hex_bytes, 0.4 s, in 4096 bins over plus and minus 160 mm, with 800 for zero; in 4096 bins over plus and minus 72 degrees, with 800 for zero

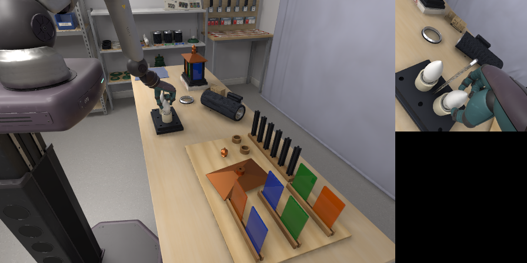R -141 458 888, 1 100 3, 76 -3 65, 22, tips 13 22 124, 16 72 125, 7 45 70, -10 42 61, -22 41 56. Base. Camera 578, 0 56 83, 100 -1 0

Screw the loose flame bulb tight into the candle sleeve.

801801809800800800EDC75488E7FD8AB7777FC800800800800800800800800800800800800
